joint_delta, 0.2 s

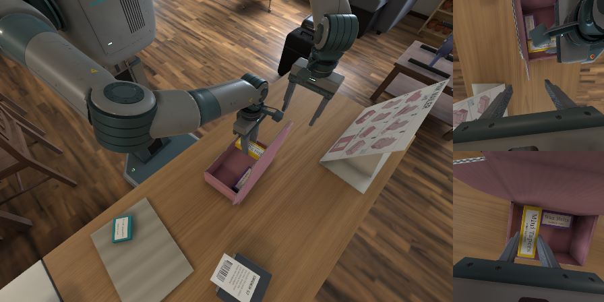R joints 88 6 -109 88 82 -70 85, 602 55 89, 10 0 -100, 0 -100 0, 43. L joints 104 26 -113 81 105 -75 -39, 698 171 232, 0 0 -100, -100 0 0, 87. Torso joints 774. Base. Camera 785 -344 740, -31 43 -85, 79 61 2

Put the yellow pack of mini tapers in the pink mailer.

R462490474476463532511490 L497500499501498503501500 T504 B500500500
